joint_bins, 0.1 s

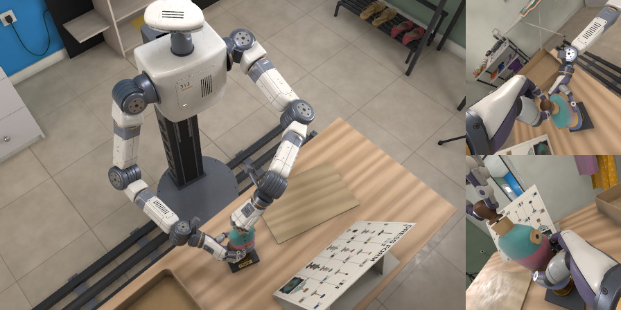R joints 9 23 -17 85 88 -32 9, 582 -112 156, 14 93 -34, 99 -14 1, 51, tips 17 13 124, 21 78 125, 4 80 125, -12 79 122, -27 76 109. L joints 73 7 -70 68 88 -68 -34, 578 -106 307, 0 0 -100, -3 100 0, 13, tips 14 -27 124, 15 -64 126, 7 -45 63, -10 -42 56, -22 -42 51. Torso joints 761. Base. Camera 1061 -454 1673, -45 29 -84, 55 84 0

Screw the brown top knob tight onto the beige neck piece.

128 128 128 128 128 128 128 97 128 128 128 128 128 128 128 128 128 128 128 128 128 128 128 128 128 128 128 128 128 128 0 128 131 129 127 125 130 128 128 128 128 128 128 128 128 128 128 128 128 128
